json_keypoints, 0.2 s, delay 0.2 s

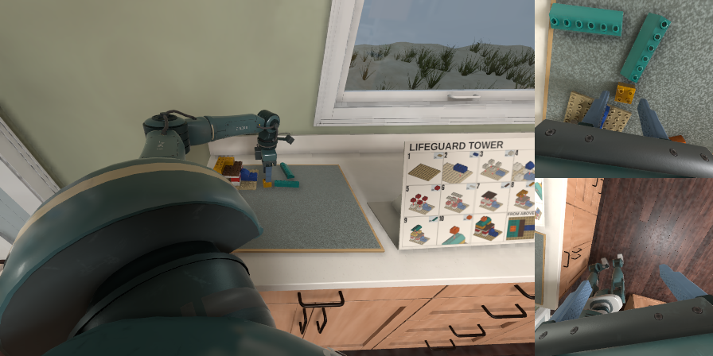R 384 -272 465, 0 0 -100, 0 -100 0, 110. L 403 582 58, 0 1 -100, -42 -91 -1, 48. Base. Head 57 37. Camera 76 73 499, 43 67 -60, 84 -54 0
{"right": {"points": [384.1, -271.6, 585.4, 384.1, -206.7, 465.3, 384.1, -336.7, 465.4]}, "left": {"points": [403.1, 580.3, 178.5, 388.7, 550.9, 58.2, 416.8, 612.3, 58.8]}, "base": [0.0, 0.0, 0.000], "head": [0.999, 0.648]}

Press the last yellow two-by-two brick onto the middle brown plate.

{"right": {"points": [384.1, -271.7, 585.3, 384.1, -206.7, 465.3, 384.1, -336.7, 465.3]}, "left": {"points": [401.3, 579.3, 169.5, 387.0, 549.6, 49.2, 415.1, 611.1, 49.7]}}
